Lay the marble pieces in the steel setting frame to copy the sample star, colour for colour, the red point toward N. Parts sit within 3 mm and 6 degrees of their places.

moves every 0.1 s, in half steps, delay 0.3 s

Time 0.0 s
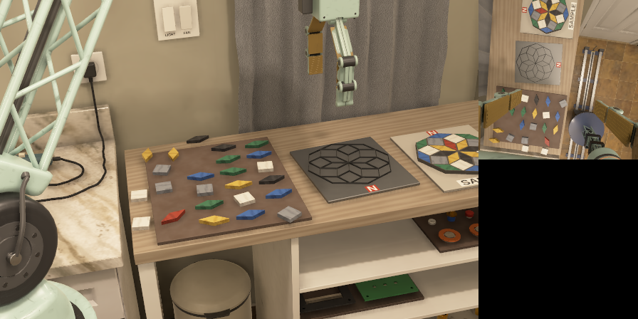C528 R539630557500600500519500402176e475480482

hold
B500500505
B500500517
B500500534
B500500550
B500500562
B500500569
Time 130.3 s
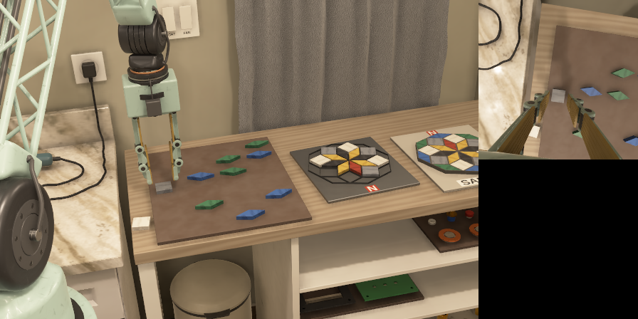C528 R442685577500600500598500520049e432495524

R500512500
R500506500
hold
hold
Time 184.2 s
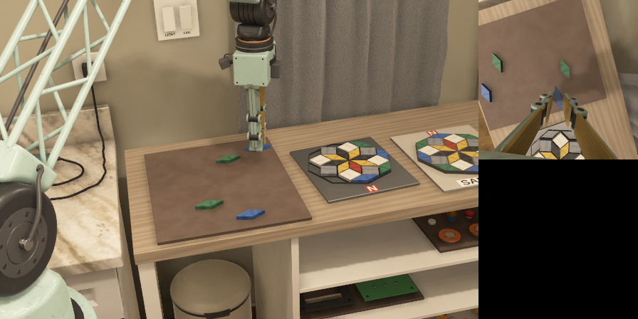C528 R503680603498600499522501597026e468512528

R610506537503494497500
R608512536503494495500
R599520534503494495500
R586528532503496495500
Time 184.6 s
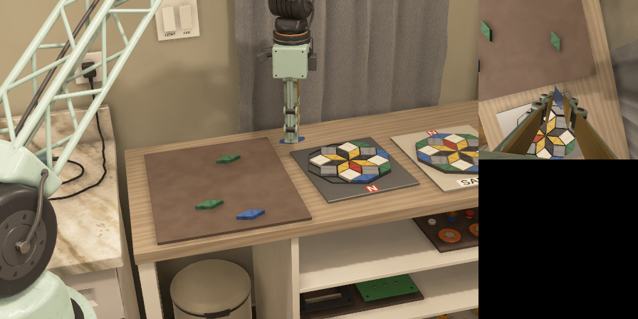C528 R523679610498600499518501598026e480524530

R563532524
R538530516
R519520507
R505510503
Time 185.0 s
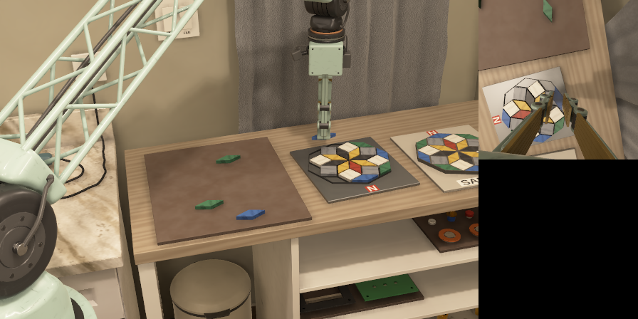C528 R546683618498600499513502599026e491540534

hold
R498500501
R500500500500498500500
hold
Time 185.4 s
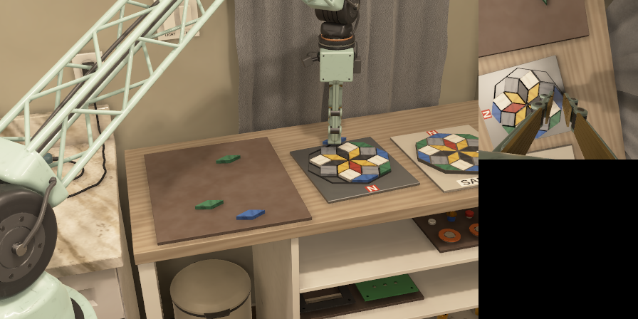C528 R552687620499600500513500599026e494545535

hold
R500506500
R500510500
R500512500
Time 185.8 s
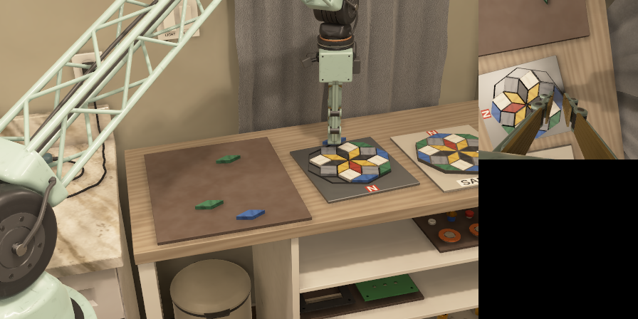C528 R552687620500600500512500599026e494545535

R500510500
R500506500
R500504500
hold
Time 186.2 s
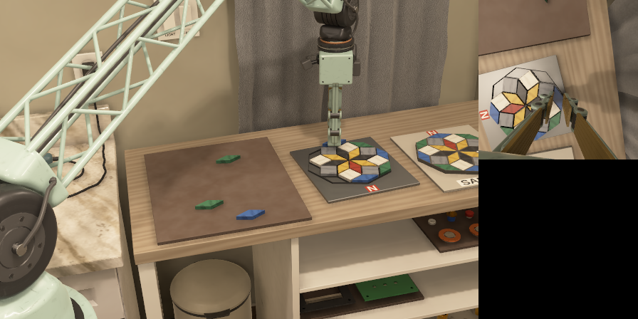C528 R552689620500600500512500599026e494546535

hold
R500500500500500500510
R500500500500500500505
hold
R500502500
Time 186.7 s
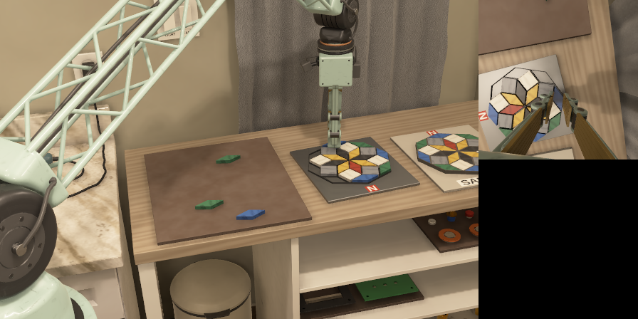C528 R552690620500600500512500599026e494546535

hold
hold
hold
hold
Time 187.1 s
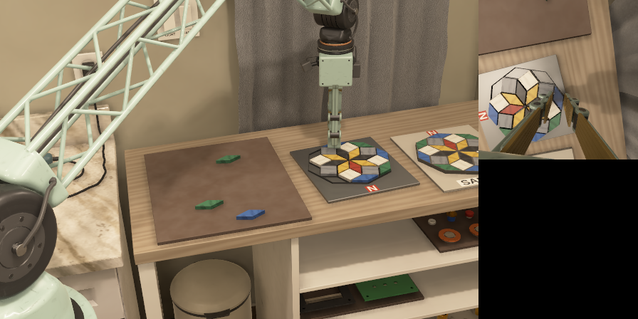C528 R552690620500600500512500599031e494546535

R500494500
R500486500500502500506
R498468501500510500500
R496456499500518500500
R487456498500528500500
R480468497500536500500
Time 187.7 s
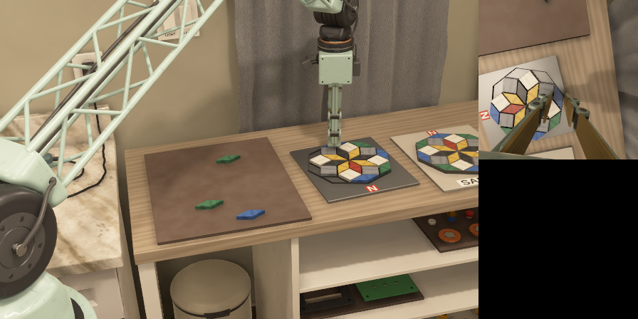C528 R552688620500600500514500599037e494546535

R470484496500540500500
R461496494498540501500
R452498493499540502500
R448498494499540502500
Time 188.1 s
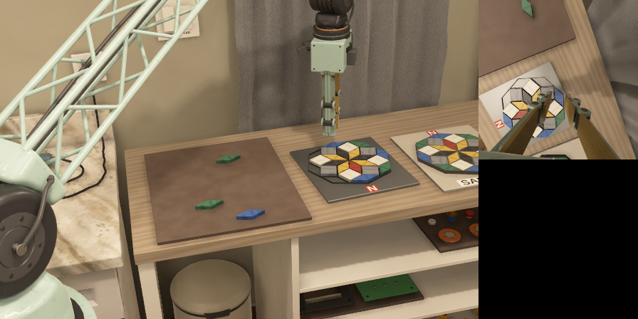C528 R548680620500600501535499594037e491539533

R448500492500540500500
R448500494500540500500
R448500492499540502500
R448500492499540502500
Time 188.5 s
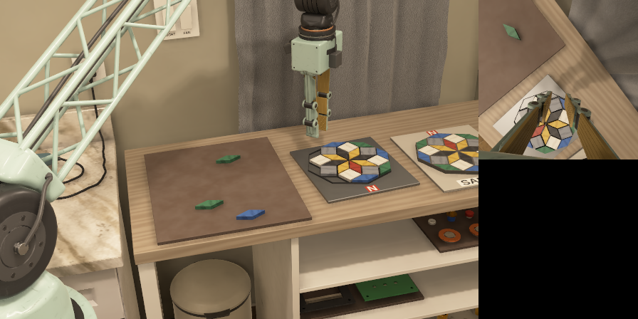C528 R539680618500600500561499579037e486533533

R448500492499540502500
R448498492498540501500
R448500494499540502500
R446500494499540502500
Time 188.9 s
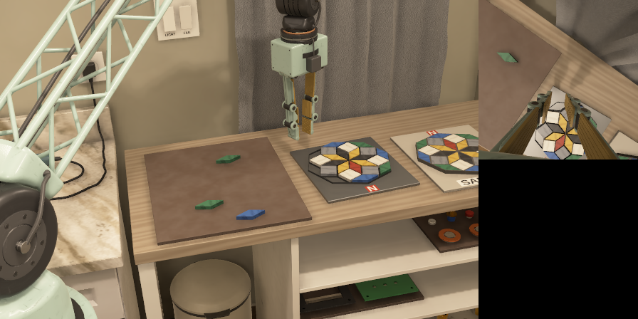C528 R528680616501600501582499558037e480527532

R450498491499538502500
R448500492498538501500
R448500494500540500500
R448498494501540502500
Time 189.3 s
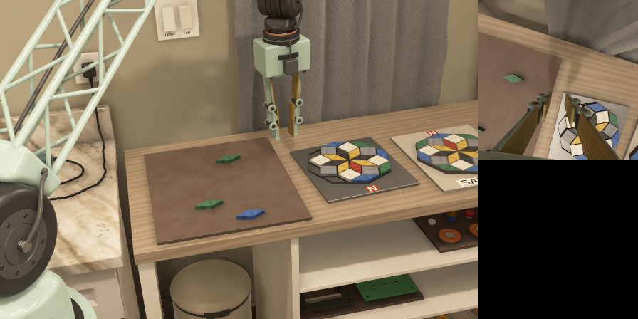C528 R518680615501600501594499535037e474522532

R448500492499540502500
R446500493499540502500
R448500494499540502500
R450498491499540502500
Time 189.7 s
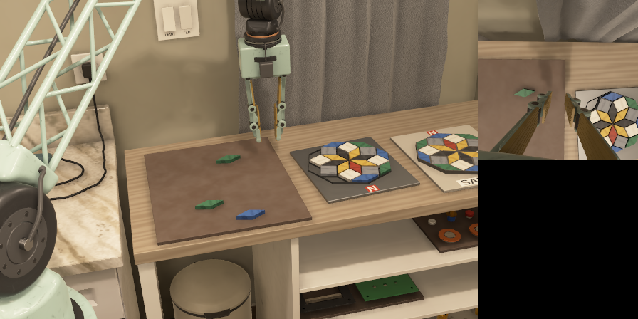C528 R508680613501600501600499506037e468518532

R448500494499538502500
R446502493498538501500
R450502493500540500500
R452506493501540502500
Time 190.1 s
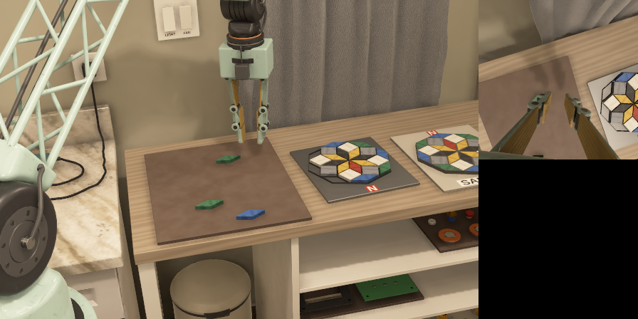C528 R495680611500600500596500473037e462514532

R460514493501540502500
R468524497499538502500
R479528498499536502500
R489526497498532501500
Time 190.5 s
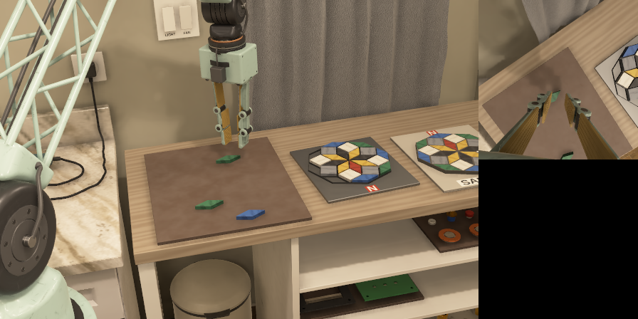C528 R485681609501600501584500446037e456511532

R495518497500520500500
R498510501
R500504500
R500502500501500502500
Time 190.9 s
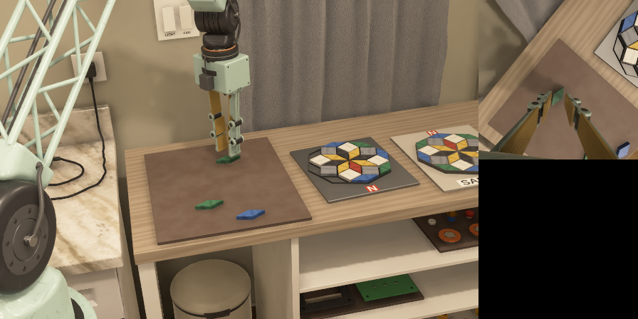C528 R481686609501600500568499427037e454513534

hold
hold
R500504500
R500510500
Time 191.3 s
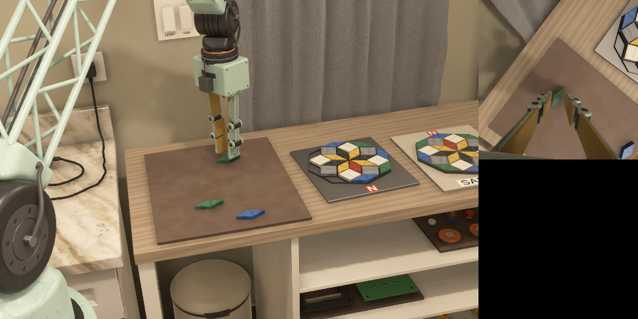C528 R481687609500600500567500426037e454514535

R500516500
R500514500
R500510500
R500506500
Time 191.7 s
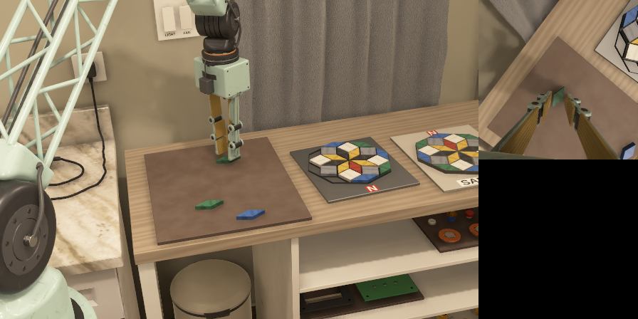C528 R481688609500600500567500426037e455515535

R500504500
R500502500
R500500500500500500486
hold
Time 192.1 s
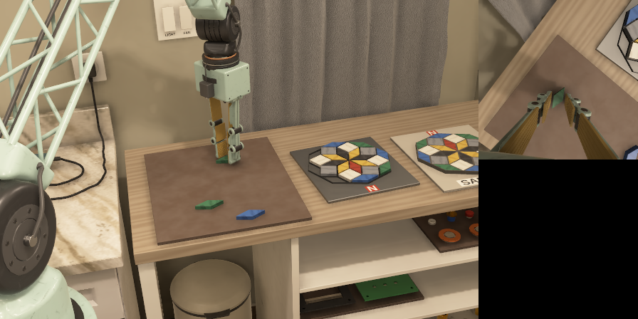C528 R481691609500600500567500426037e455516536

hold
hold
hold
R500500500500500500495
R500500500500500500495
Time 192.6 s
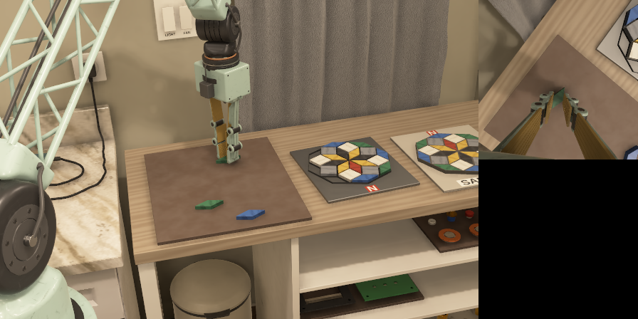C528 R481691609500600500567500426026e455517536

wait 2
R500494500
R502484499
R513466501500496500500
R531454499500488500500
R562456499500476500500
R591466499500468500500
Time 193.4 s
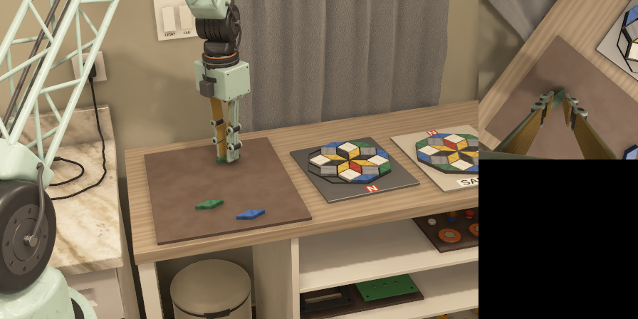C528 R481689609500600500567500426026e455516536

R610482498498464501500
R613494497500462500500
R614506499501460498500
R616510498501460498500
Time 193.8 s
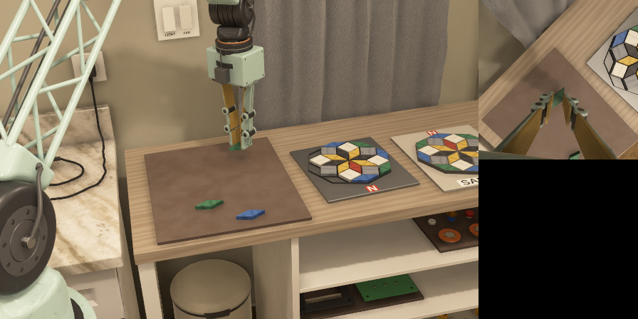C528 R493681609500600500578500437026e460513531

R616518498501460496500
R610528498501462496500
R591530499503468495500
R568530499503476495500
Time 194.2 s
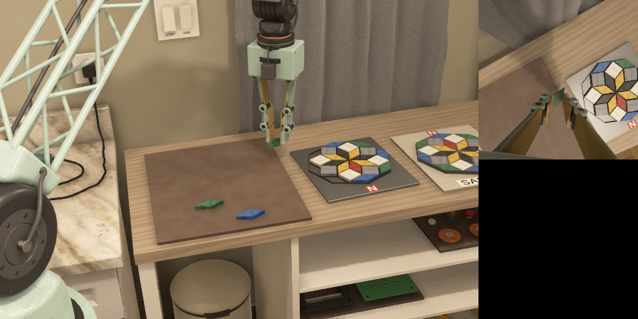C528 R516680609498600500593501462026e475520530

R537520500503486495500
R513512502
hold
R498502501499500498500
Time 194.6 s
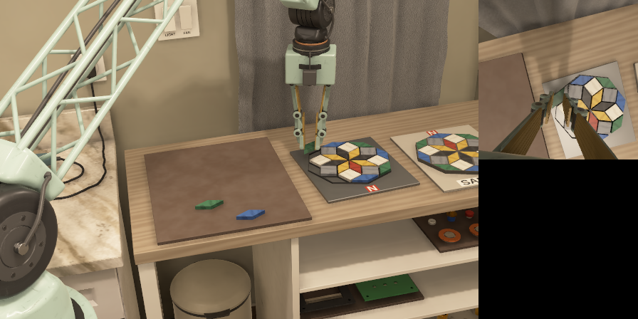C528 R536686609498600499599502485026e486530530

hold
hold
R498504501
R500508500
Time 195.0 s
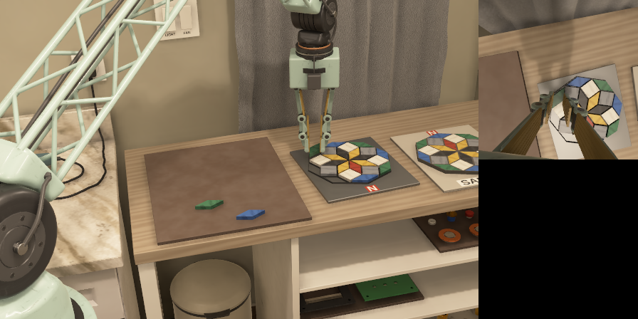C528 R537687609500600500599500487026e487530530

R500512500
R500512500
hold
R500504500
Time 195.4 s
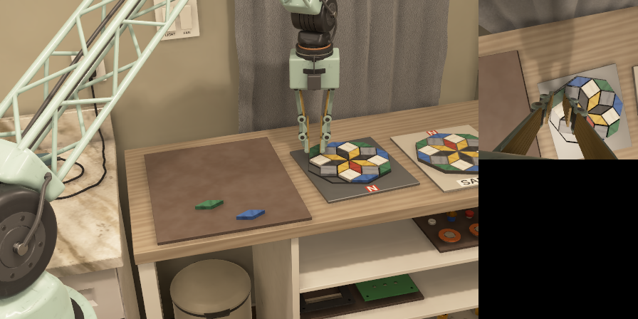C528 R537688609500600500599500487026e487531531

hold
hold
hold
R500500500500500500510
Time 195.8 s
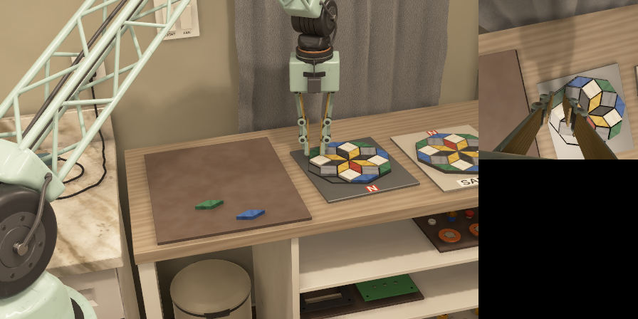C528 R537690609500600500599500487026e487532531

R500500500500500500505
hold
hold
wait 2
R500494500
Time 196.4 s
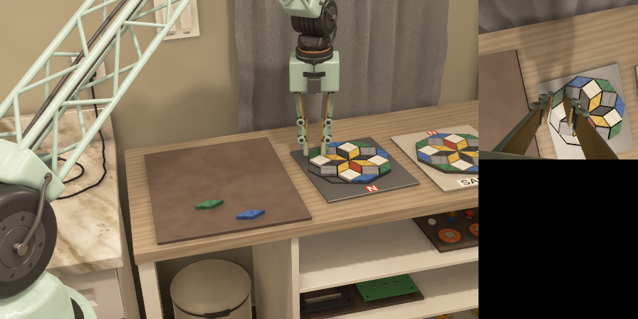C528 R537690609500600500599500487031e487532531

R499486498500500500506
R493468490500502500500
R483456478500504500500
R465456452500510500500
R450466427500516500500
R441482411498524501500
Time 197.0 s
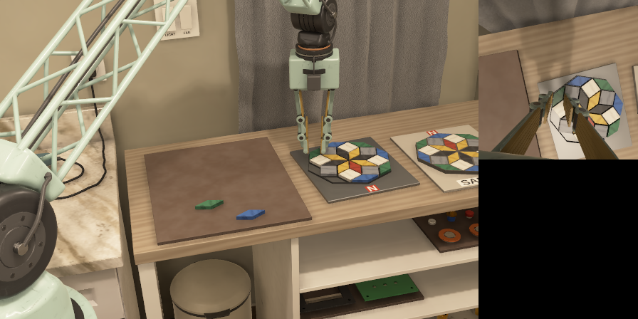C528 R537687608500600500599500487033e486529530

R438492405499532502500
R435500404497538503500
R435500402497540503500
R435498404497540503500
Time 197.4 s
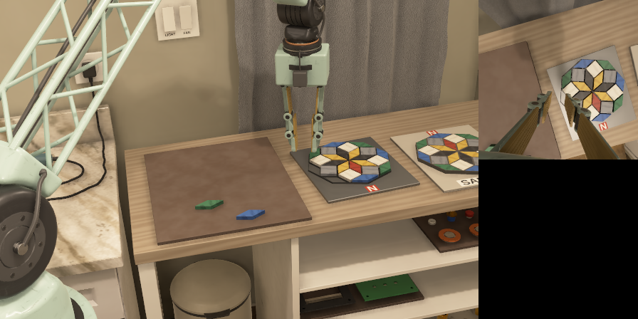C528 R528680595501600501597499476037e481514522

R435500404495540504500
R435502404495538504500
R436508406495536504500
R437516404497532503500
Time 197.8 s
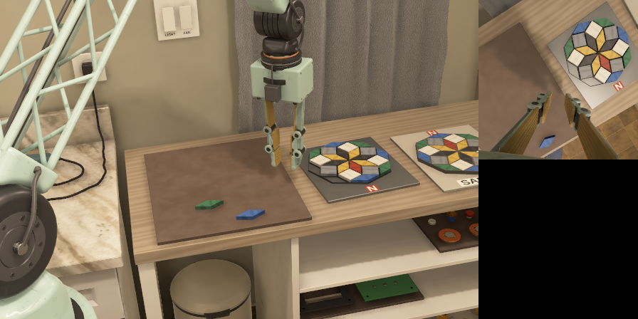C528 R515680574502600502586500450037e475501513

R439524409497526503500
R450528427497518503500
R464526448495510504500
R482520472
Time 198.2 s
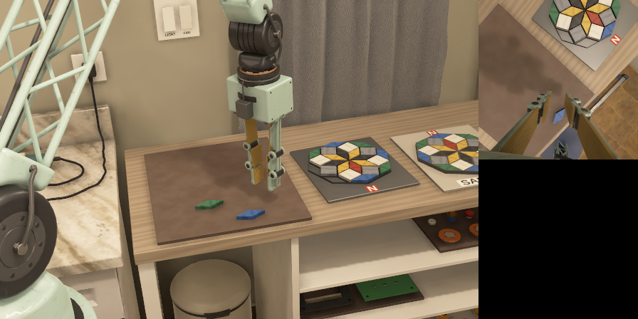C528 R502681554502600502570500429037e470493506

R495512489
hold
R501502502499500502500
R500500500
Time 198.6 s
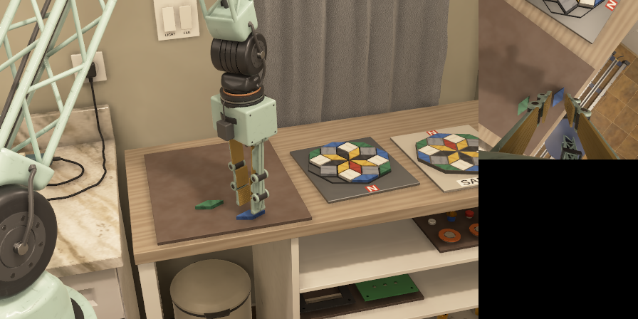C528 R494686542501600501564500423037e470492505

hold
hold
R498506501
R500512500
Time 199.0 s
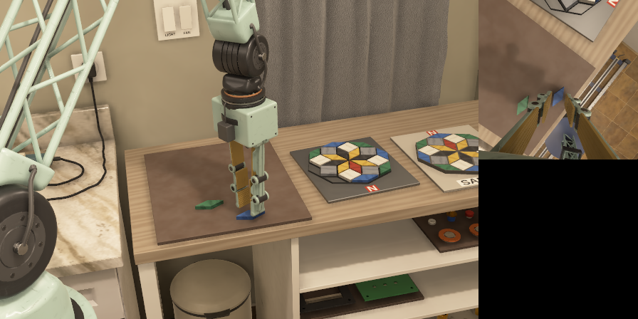C528 R494687542500600500564500423037e471493506

R500514500
R500512500
R500510500
R500510500
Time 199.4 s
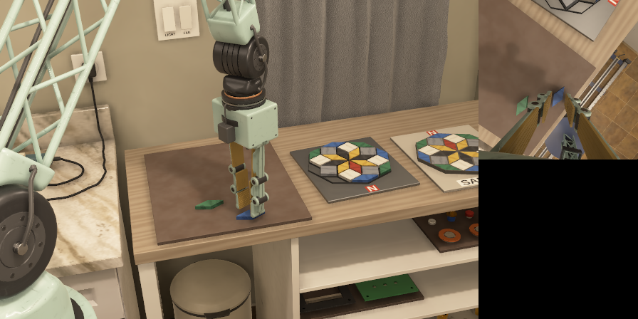C528 R494688542500600500564500423037e471493506

hold
hold
hold
R500500500500500500486
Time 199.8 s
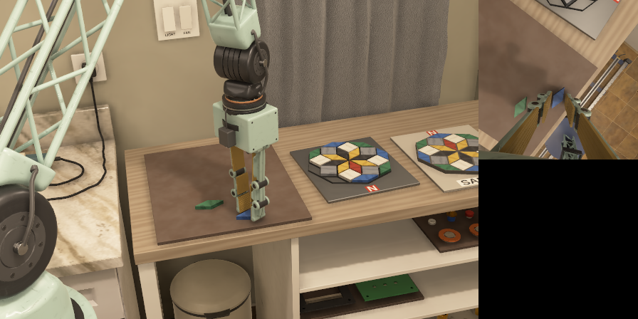C528 R494690542500600500564500423037e472495508

hold
hold
hold
R500500500500500500495
hold
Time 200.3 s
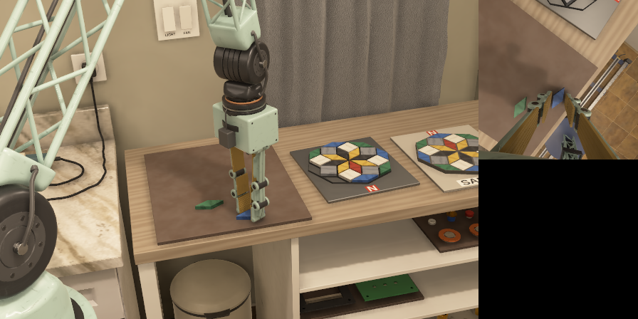C528 R494691542500600500564500423034e472495508

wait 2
R500494500
R500484500
R501466502500492500500
R504456505500482500500
R512456513500470500500
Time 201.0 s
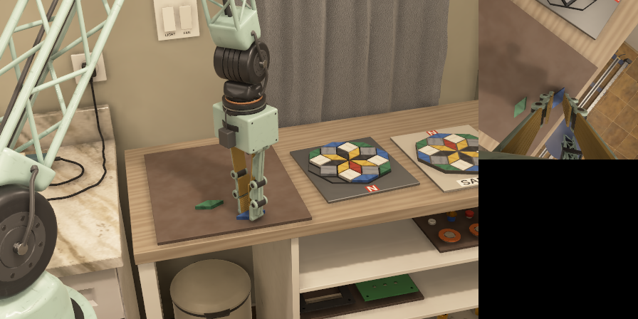C528 R494690542500600500564500423025e472495508

R521466523498462501500
R531480535498460501500
R538492545500460500500
R544500552502460499500
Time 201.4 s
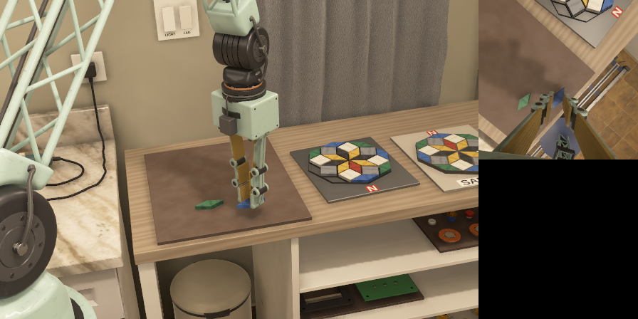C528 R495682543500600501573500431025e469490503

R549502555502460499500
R550500559501460498500
R550500559501462498500
R550500559503462497500
